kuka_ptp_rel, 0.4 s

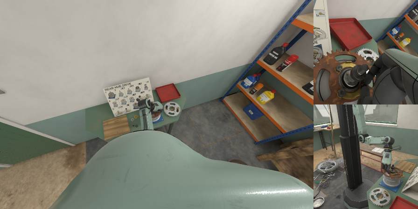R joints 4 5 99 -28 -88 58, 547 -113 143, -5 8 -100, 42 -90 -9, 1, tips 23 41 129, 24 68 131, 8 53 82, -13 48 73. Torso joints 826. Base. Head -14 58. Camera 97 -17 993, 52 -13 -84, -24 -97 0

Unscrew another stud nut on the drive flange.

PTP_REL {A1 4.70, A2 -3.13, A3 3.63, A4 9.78, A5 9.56, A6 -23.94}
GRIP(0.0)
SET_middle({middle_x 0.1, middle_y 0.6, middle_z -4.2})
SET_ring({ring_x 0.0, ring_y 1.5, ring_z -4.3})
